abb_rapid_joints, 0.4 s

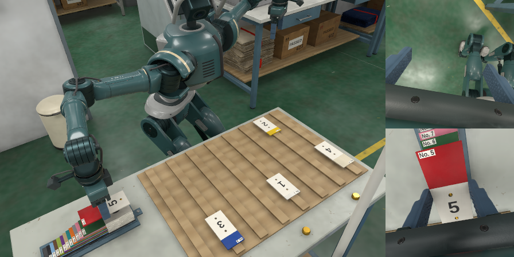R joints 74 124 -74 83 -82 93 -100, 118 -704 899, -1 -1 -100, -87 49 0, 55. L joints 171 83 -133 125 -61 115 -135, 273 359 1014, 1 1 -100, 1 -100 -1, 110. Torso joints 262. Base. Camera 609 -1002 1570, -40 66 -63, 88 48 -6
T_ROB_R: MoveAbsJ [73.7,124.0,-73.9,83.4,-82.3,93.5,-99.6], vmax, fine, tool0;
T_ROB_R: g_MoveTo 55.3;
T_ROB_L: MoveAbsJ [170.6,83.2,-133.1,125.1,-61.2,115.3,-134.6], vmax, fine, tool0;
T_ROB_L: g_MoveTo 110.0;
Set_torso [261.6];
Set_base [0.0,0.0,0.0];

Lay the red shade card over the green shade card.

T_ROB_R: MoveAbsJ [73.9,124.1,-74.8,83.7,-82.3,92.7,-99.5], vmax, fine, tool0;
T_ROB_R: g_MoveTo 45.6;
